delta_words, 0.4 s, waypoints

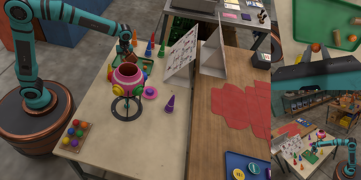R -32 845 974, 0 100 0, 99 0 17, 30. Base. Camera 928, 4 77 64, 100 -6 0

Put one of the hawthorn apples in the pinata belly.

R right 30 up 124 near 86 tipnear 2 ccw 2 tipleft 1 close 2
